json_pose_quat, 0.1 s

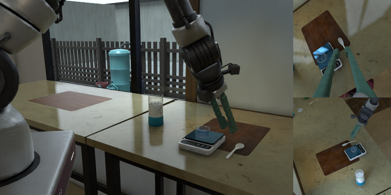R 602 213 1017, 45 28 -85, 41 -91 -8, 19. Camera 270 -488 1290, 12 96 -24, 99 -13 -2
{"arm": {"position": [0.602, 0.213, 1.017], "rotation": [0.095, -0.942, -0.191, -0.260], "gripper": 0.019}}

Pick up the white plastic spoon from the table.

{"arm": {"position": [0.613, 0.210, 1.005], "rotation": [0.121, -0.913, -0.259, -0.292]}}
